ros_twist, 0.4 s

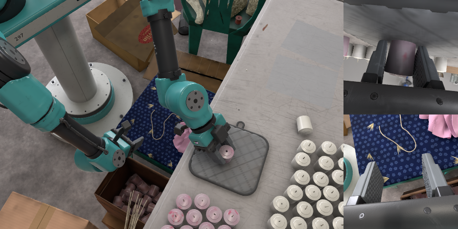R 613 -104 584, -7 82 -57, 100 9 0, 57. L 911 -12 775, 68 4 -73, -10 99 -4, 38. Camera 1048 -329 1556, -36 34 -87, 72 70 -2

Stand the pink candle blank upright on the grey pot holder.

right_twist: {linear: {x: 0.000, y: 0.000, z: 0.000}, angular: {x: 0.00, y: 0.00, z: 0.00}}
right_gripper: {position: 0.057}
left_twist: {linear: {x: 0.000, y: 0.000, z: 0.000}, angular: {x: 0.00, y: 0.00, z: 0.00}}
left_gripper: {position: 0.056}
